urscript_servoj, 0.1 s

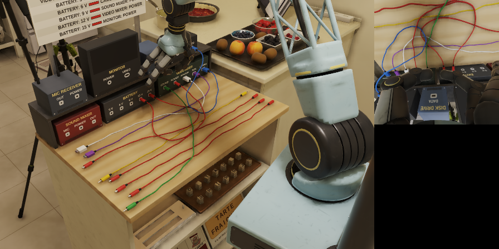R joints 31 31 10 102 -9 37 -86, 710 -280 185, 16 -7 -98, 34 94 -2, 14, tips 0 -20 158, 30 124 157, 0 18 160, -30 124 157. Torso joints 492. Camera -56 687 832, 48 -66 -59, -81 -59 0
servoj([0.5402, 0.5417, 0.1790, 1.7832, -0.1639, 0.6533, -1.5026])
rq_move(231)
set_thumb([0.000, -0.020, 0.158])
set_index([0.030, 0.124, 0.157])
set_middle([0.000, 0.018, 0.160])
set_ring([-0.030, 0.124, 0.157])
set_torso([0.492])

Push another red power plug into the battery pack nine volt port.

servoj([0.5599, 0.5056, 0.1325, 1.7997, -0.1277, 0.6803, -1.4019])
set_ring([-0.030, 0.124, 0.156])
set_torso([0.493])
